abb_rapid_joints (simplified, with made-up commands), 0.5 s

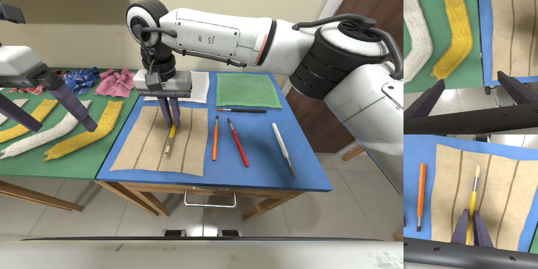R joints 98 -6 -88 68 -83 95 -102, 452 91 849, -1 -1 -100, 7 100 -1, 13. L joints -19 120 33 114 120 -88 37, 370 340 928, 0 0 -100, 0 -100 0, 128. Torso joints 215. Base. Head 0 52. Camera 145 0 1178, 62 0 -78, 0 -100 0
T_ROB_R: MoveAbsJ [98.2,-5.8,-88.1,68.0,-82.5,94.6,-101.7], v10, fine, tool0;
T_ROB_R: g_MoveTo 13.1;
T_ROB_L: MoveAbsJ [-19.1,119.7,32.7,114.0,119.7,-88.0,36.8], v10, fine, tool0;
T_ROB_L: g_MoveTo 128.0;
Set_torso [215.1];
Set_base [0.0,0.0,0.0];
Set_head [0.1,51.6];

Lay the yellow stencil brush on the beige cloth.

T_ROB_R: MoveAbsJ [95.0,-9.8,-90.4,64.6,-84.9,91.2,-101.5], v100, fine, tool0;
T_ROB_R: g_MoveTo 10.7;
T_ROB_L: MoveAbsJ [-19.0,119.6,32.7,114.0,119.7,-88.0,36.8], v10, fine, tool0;
Set_head [0.2,51.6];
